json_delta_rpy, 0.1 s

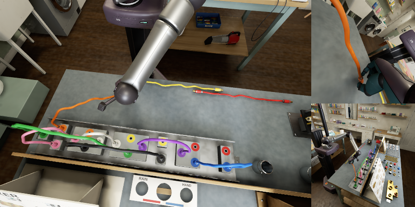R 440 43 891, -11 14 -98, -78 -62 0, 11, tips 15 28 124, 15 65 125, 7 43 75, -10 40 66, -22 39 59. Base. Camera 751 219 1506, -41 -5 -91, -13 99 1

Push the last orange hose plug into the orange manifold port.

{"arm": {"grip": 0.08, "thumb": {"thumb_x": 0.1, "thumb_y": 4.4, "thumb_z": 0.2}, "index": {"index_x": 0.4, "index_y": -3.0, "index_z": -0.1}}}
